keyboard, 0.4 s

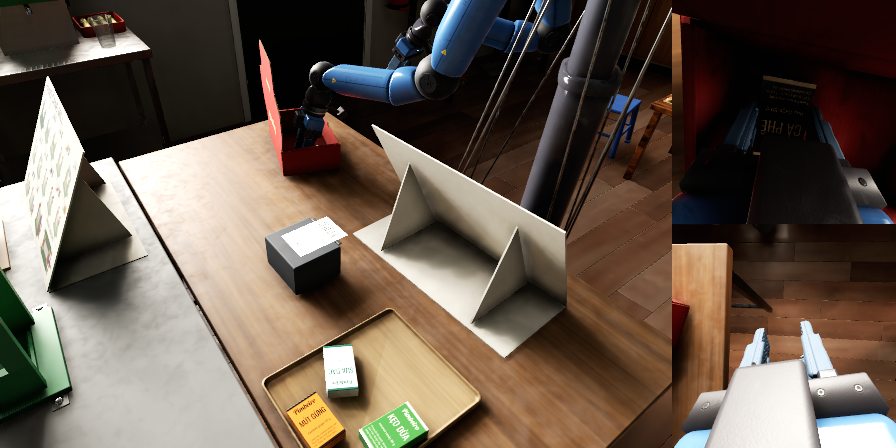R 186 519 1421, -38 85 36, 69 0 72, 40. L -98 650 1132, -30 95 -8, -25 0 97, 57. Base. Camera 676, 0 63 78, 100 0 0

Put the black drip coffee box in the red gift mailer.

L> z13
